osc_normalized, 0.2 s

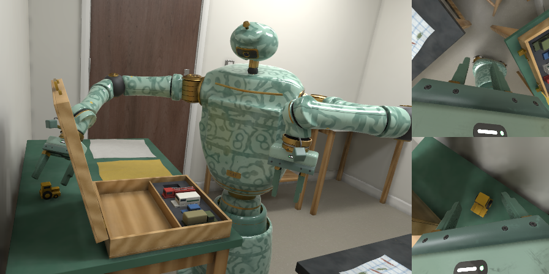R 663 -382 56, 66 15 -74, 21 -98 -1, 85. L 482 249 138, 1 0 -100, 4 -100 0, 44. Base. Camera 1248 352 464, -88 -39 -26, -44 89 12

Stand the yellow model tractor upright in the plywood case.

[-0.001, 0.001, -0.113, 0.000, 0.000, 0.000, -0.55, 0.000, 0.000, 0.000, 0.000, 0.000, 0.000, 0.20, 0.000, 0.000, 0.000]
